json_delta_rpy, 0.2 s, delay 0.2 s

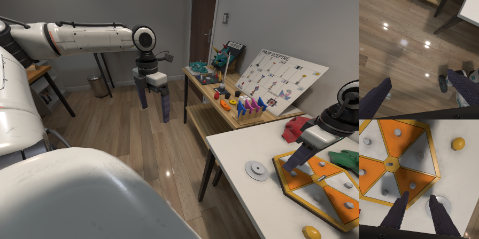R 558 -64 82, 0 0 -100, -91 42 0, 47. L 377 420 152, 0 0 -100, 0 -100 0, 128. Base. Camera 133 57 468, 56 52 -64, 68 -74 0

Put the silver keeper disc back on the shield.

{"right": {"position": {"x": -16.0, "y": 30.2, "z": -14.6}, "rotation": {"roll": 0.4, "pitch": 0.1, "yaw": 6.8}, "grip": 0.52}}
